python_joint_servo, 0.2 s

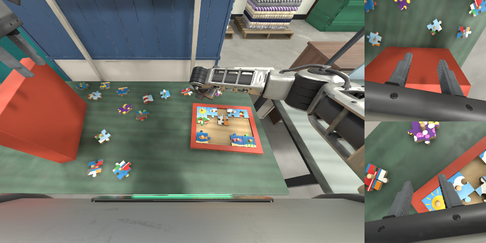R joints 72 19 -96 79 -136 81 102, 558 -117 86, 44 -28 -85, -53 -85 0, 44. L joints 123 72 -107 96 -78 103 -61, 409 400 344, 0 0 -100, -100 -7 0, 44. Torso joints 474. Base. Head 0 57. Camera 110 0 534, 55 0 -84, 0 -100 0
right.servo_j([1.264, 0.329, -1.672, 1.387, -2.382, 1.410, 1.780])
right.gripper.move(0.044)
left.servo_j([2.149, 1.252, -1.874, 1.683, -1.362, 1.795, -1.071])
left.gripper.move(0.044)
torso.move(0.474)
base.move(0.000, 0.000, 0.000)
head.move(0.001, 0.993)

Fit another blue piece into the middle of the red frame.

right.servo_j([1.278, 0.337, -1.735, 1.368, -2.482, 1.138, 1.508])
